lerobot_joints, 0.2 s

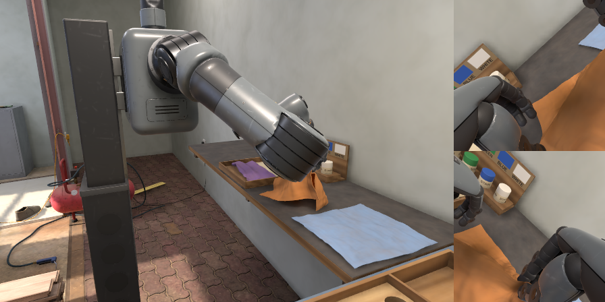R joints 24 58 -51 132 21 -74 64, 489 -130 941, -1 0 -100, 99 14 -1, 0, tips 16 35 123, 24 48 124, 6 46 123, -14 43 56. L joints 69 51 -101 119 21 -64 102, 502 29 888, 1 -1 -100, -99 13 -1, 36, tips 17 -20 124, 26 -73 125, 6 -73 125, -13 -40 66. Torso joints 711. Base. Camera -77 -822 1218, 36 90 -25, 93 -38 -1
{"right_j1.pos": 23.7, "right_j2.pos": 57.6, "right_j3.pos": -50.8, "right_j4.pos": 131.8, "right_j5.pos": 20.5, "right_j6.pos": -74.5, "right_j7.pos": 63.8, "right_grip.pos": 0, "right_thumb_x.pos": 16.0, "right_thumb_y.pos": 34.6, "right_thumb_z.pos": 122.5, "right_index_x.pos": 23.6, "right_index_y.pos": 48.1, "right_index_z.pos": 124.2, "right_middle_x.pos": 5.6, "right_middle_y.pos": 46.5, "right_middle_z.pos": 122.9, "right_ring_x.pos": -13.5, "right_ring_y.pos": 42.6, "right_ring_z.pos": 56.1, "left_j1.pos": 68.8, "left_j2.pos": 50.8, "left_j3.pos": -101.0, "left_j4.pos": 119.4, "left_j5.pos": 20.9, "left_j6.pos": -63.5, "left_j7.pos": 102.5, "left_grip.pos": 38, "left_thumb_x.pos": 16.7, "left_thumb_y.pos": -20.5, "left_thumb_z.pos": 123.7, "left_index_x.pos": 25.9, "left_index_y.pos": -73.3, "left_index_z.pos": 124.6, "left_middle_x.pos": 5.6, "left_middle_y.pos": -73.0, "left_middle_z.pos": 124.6, "left_ring_x.pos": -13.1, "left_ring_y.pos": -40.3, "left_ring_z.pos": 66.3, "t1.pos": 711.2, "forward.pos": 0.0, "left.pos": 0.0, "turn_left.pos": 0.0}

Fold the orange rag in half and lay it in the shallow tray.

{"right_j1.pos": 23.8, "right_j2.pos": 58.0, "right_j3.pos": -50.4, "right_j4.pos": 132.7, "right_j5.pos": 21.4, "right_j6.pos": -75.1, "right_j7.pos": 63.6, "right_grip.pos": 0, "right_thumb_x.pos": 21.0, "right_thumb_y.pos": 65.9, "right_thumb_z.pos": 108.4, "right_index_x.pos": 22.5, "right_index_y.pos": 29.8, "right_index_z.pos": 115.1, "right_middle_x.pos": 5.6, "right_middle_y.pos": 33.5, "right_middle_z.pos": 114.6, "right_ring_x.pos": -13.4, "right_ring_y.pos": 42.6, "right_ring_z.pos": 56.0, "left_j1.pos": 69.0, "left_j2.pos": 50.9, "left_j3.pos": -100.9, "left_j4.pos": 119.8, "left_j5.pos": 20.9, "left_j6.pos": -63.5, "left_j7.pos": 102.1, "left_grip.pos": 37, "left_thumb_x.pos": 16.9, "left_thumb_y.pos": -20.8, "left_thumb_z.pos": 123.2, "left_index_x.pos": 25.7, "left_index_y.pos": -73.4, "left_index_z.pos": 124.5, "left_middle_x.pos": 5.6, "left_middle_y.pos": -73.0, "left_middle_z.pos": 124.5, "left_ring_x.pos": -13.2, "left_ring_y.pos": -40.6, "left_ring_z.pos": 66.2, "t1.pos": 711.3, "forward.pos": 0.0, "left.pos": 0.0, "turn_left.pos": 0.0}
